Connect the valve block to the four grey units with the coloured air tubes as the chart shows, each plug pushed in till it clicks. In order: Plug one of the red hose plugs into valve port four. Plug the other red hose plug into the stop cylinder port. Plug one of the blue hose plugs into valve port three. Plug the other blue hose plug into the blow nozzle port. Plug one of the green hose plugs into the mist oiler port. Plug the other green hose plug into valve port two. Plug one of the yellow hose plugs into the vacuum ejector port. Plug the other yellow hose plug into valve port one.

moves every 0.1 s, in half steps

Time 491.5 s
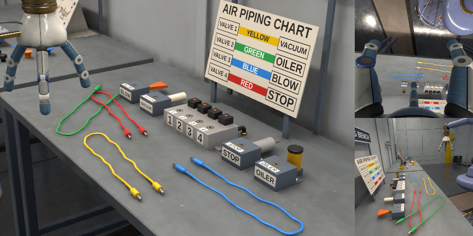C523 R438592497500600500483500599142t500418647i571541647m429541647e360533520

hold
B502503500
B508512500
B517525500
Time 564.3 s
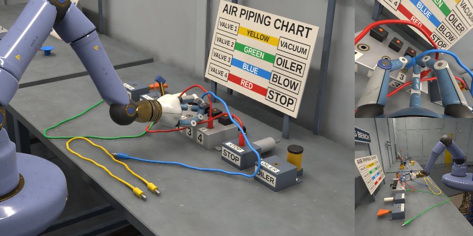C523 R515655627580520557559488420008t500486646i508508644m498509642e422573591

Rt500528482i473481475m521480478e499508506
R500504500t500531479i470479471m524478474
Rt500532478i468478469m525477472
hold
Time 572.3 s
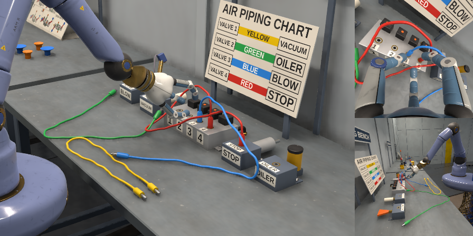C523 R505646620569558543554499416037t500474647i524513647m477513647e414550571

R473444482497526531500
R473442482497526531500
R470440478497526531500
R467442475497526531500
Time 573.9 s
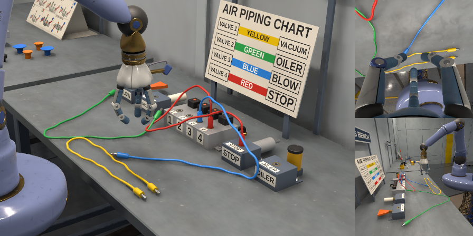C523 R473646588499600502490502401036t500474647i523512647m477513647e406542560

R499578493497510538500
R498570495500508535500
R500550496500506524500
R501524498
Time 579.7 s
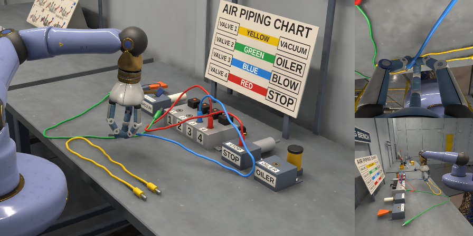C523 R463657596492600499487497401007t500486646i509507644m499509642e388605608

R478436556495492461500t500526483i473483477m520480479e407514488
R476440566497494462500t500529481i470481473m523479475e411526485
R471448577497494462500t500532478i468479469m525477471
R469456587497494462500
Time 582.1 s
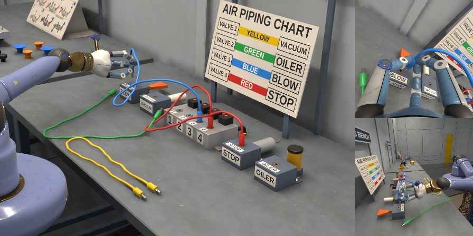C523 R460648701580522555559488420007t500486646i509507644m499509642e365645599

R516534509e514506504
R509516504t500527483i472482476m521480478
Rt500523486i477485481m516482483
hold
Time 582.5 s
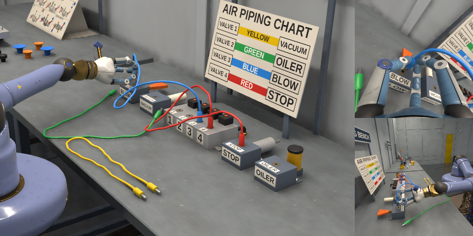C523 R462652703580520557559487421007t500486646i509507644m499509642e367646599

R501500498
hold
hold
R500502500507502509500e497486503
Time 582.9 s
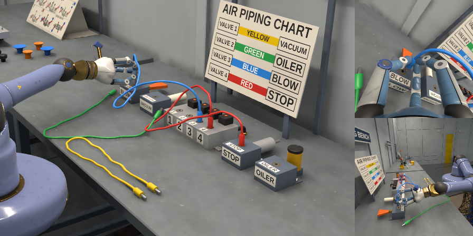C523 R462652702580521557559488420007t500486646i509507644m499509642e367646599

R500504500514504517500e494478504
R498502499512504512500
Rt500527483i473483477m520480479
Rt500530481i470481474m523478475
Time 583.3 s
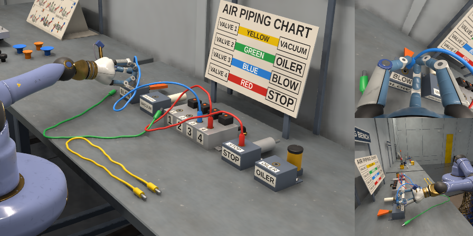C523 R462653702579523556558498419007t500486646i509507644m499509642e366643600

Rt500525485i475484480m518481481
Rt500524486i477485481m516482483
R500500500
R501502498502500501500e497492503
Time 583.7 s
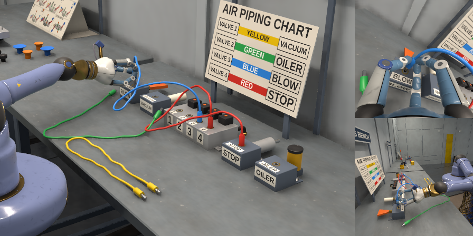C523 R462653703579523556558498419007t500486646i509507644m499509642e366643600

R501504498504500502500e495490502
R501506498e497494501
R502506501e501494503
R502508501e501496503
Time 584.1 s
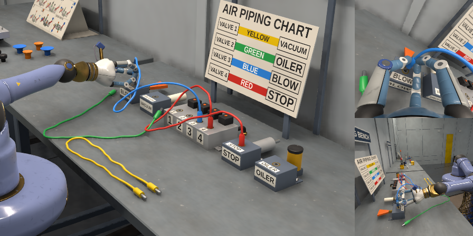C523 R462654702579522557558500419008t500486646i510507644m499509642e366642600

R504510500e502498501
R503514499t500527483i473483477m519480479e502500501
R500518500t500530480i470481473m522478475e502502501
Rt500532478i467479469m525477471
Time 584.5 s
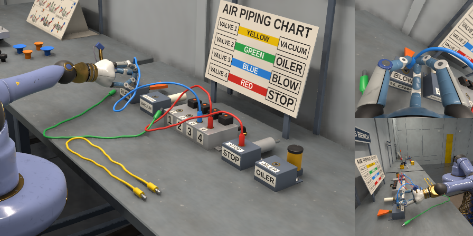C523 R462655702579521557559500419008t500486646i510507644m500509642e365641600

hold
hold
hold
hold
R504506500
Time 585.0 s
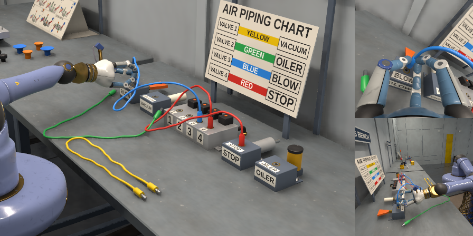C523 R461655703579521557559500419008t500486646i511506644m501509642e365641600

R502496501497502503500
R500492500501504507500
R500490500508504512500
Rt500528482i471483476m519479479
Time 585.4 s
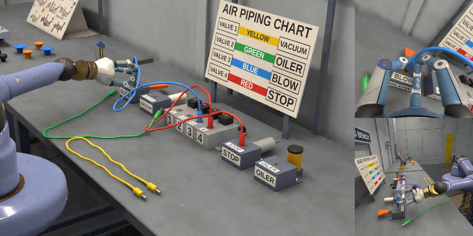C523 R462653703579524556557505418007t500486646i510506644m501509642e365639601

Rt500524486i476485481m515482484
hold
Rm515482484
R498498499
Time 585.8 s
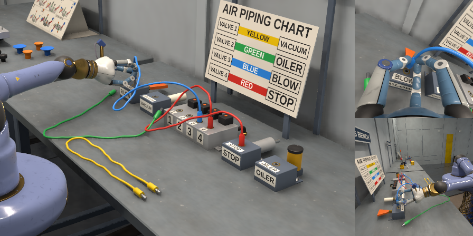C523 R462653703579524556557506418008t500486646i510506644m501509642e365638601

R497498497499500497500
R495498496498498495500
R497502497498498495500
R501506498
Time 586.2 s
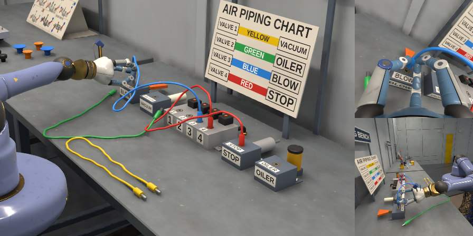C523 R461653702579523557557504418008t500486646i510506644m501509642e364639600

R504510500
R504510502
R502510501
R498508499
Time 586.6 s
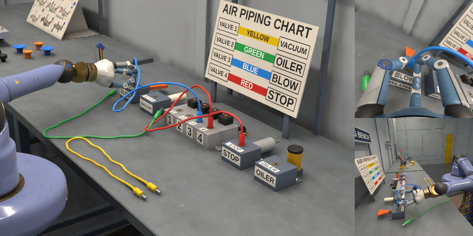C523 R461655702579523557557503418008t500486646i510506644m501509642e365640600

hold
hold
Rt500527483i472484477m518480480
Rt500530480i469482473m521478476
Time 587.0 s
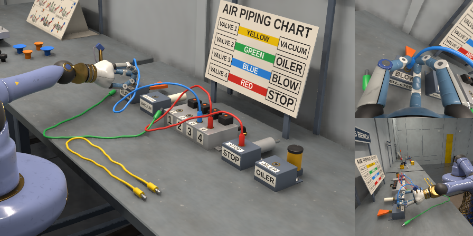C523 R461656702579523557557504418008t500486646i510506644m501509642e365641600

Rt500533477i466480468m524477471
hold
hold
R503502499495500507500i467480469
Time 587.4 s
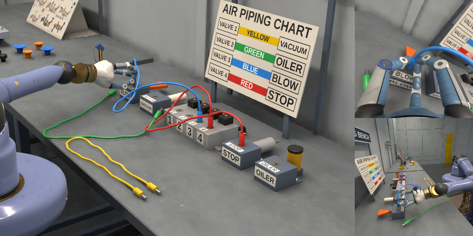C523 R461656702579523557557504418007t500486646i510506644m501509642e365641600

R503500499488500519500
R502500501483500525500t500530480i470482473m520478476
R499502502480500526500t500524486i475485481m515482484
R499508502t500525485m515481483
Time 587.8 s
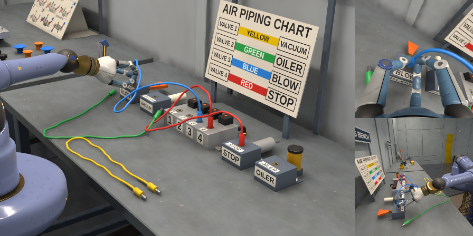C523 R462656702575540553557503418008t500486646i510506644m501509642e366627604

R499514502
R500522500501500498500t500528482i471483476m519479479
R502530501t500531479i468481472m521478475
R502530501t500533477i466480468m523477472
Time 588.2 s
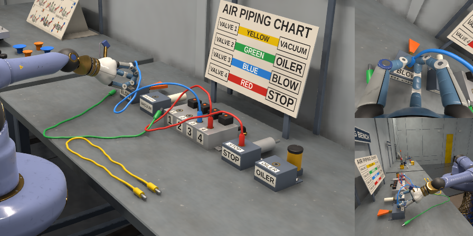C523 R461658702574540553557503418008t500486646i511506644m502509641e367628604

hold
hold
hold
R503522503
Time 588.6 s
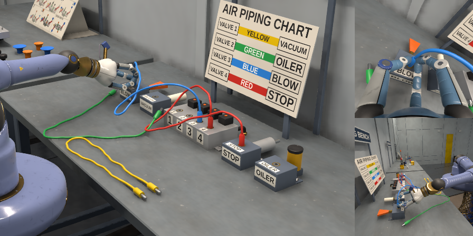C523 R461659702575540554557504418008t500486646i511506644m502509641e367628604

R505526504
hold
hold
hold
R502510501
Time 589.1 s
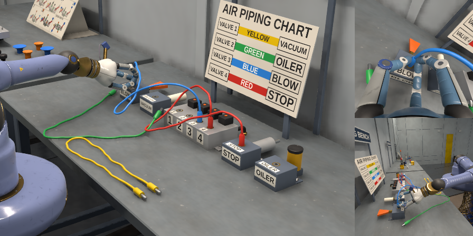C523 R461659702575540554557504418008t500486646i512506644m503509641e367629604

R498496499
R496494498
hold
hold
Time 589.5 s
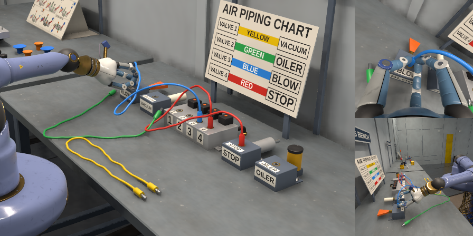C523 R461658702574541553557503418008t500486646i511506644m502509642e366627604

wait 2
R499496497
Re497470501
Re502452505
hold
